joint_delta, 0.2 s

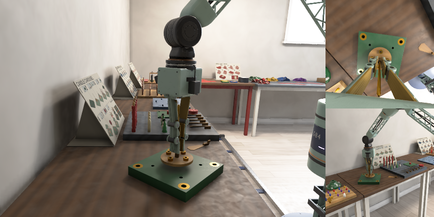R joints -22 49 88 0 43 63, 839 324 100, 0 0 -100, -67 -74 0, 13. Torso joints 149. Camera 917 1035 381, -4 -97 -22, -100 3 3

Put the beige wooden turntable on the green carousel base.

R500502502500495500495
